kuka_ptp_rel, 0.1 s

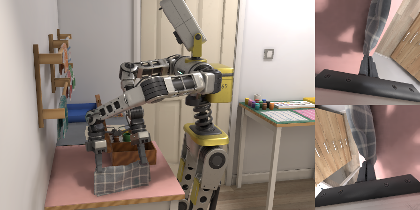R joints 88 -12 -119 82 98 -37 78, 323 196 113, -8 41 -91, 19 -89 -42, 2. L joints 92 30 -122 75 95 -69 56, 510 238 114, -4 17 -98, -20 96 17, 2. Torso joints 483. Base. Camera 572 1535 716, -22 -94 -25, -98 22 2

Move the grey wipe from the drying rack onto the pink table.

R: PTP_REL {A1 -0.53, A2 0.72, A3 -0.86, A4 0.28, A5 -0.62, A6 0.30, A7 -0.06}
R: GRIP(0.0)
L: PTP_REL {A1 -1.08, A2 -1.60, A3 0.03, A4 -1.21, A5 -0.57, A6 0.45, A7 0.98}
L: GRIP(0.0)
